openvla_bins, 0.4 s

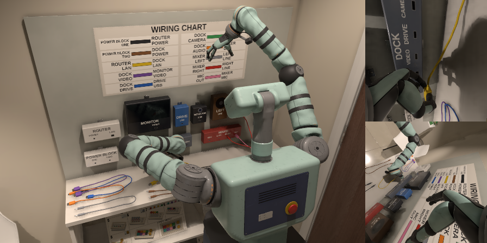R 167 -286 1179, 12 50 86, -98 19 3, 81, tips 13 -10 103, 18 89 104, 3 90 105. L -167 200 1365, -66 74 13, 33 45 -83, 4, tips 16 -27 91, 16 -49 92, 5 -39 52. Base. Camera 921, 1 -88 -48

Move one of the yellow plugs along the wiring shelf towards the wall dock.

128 128 128 128 128 128 255 128 128 128 128 128 128 128 128 128 93 170 140 128 128 128 0 128 125 126 129 130 126 128 129 129 128 128 128
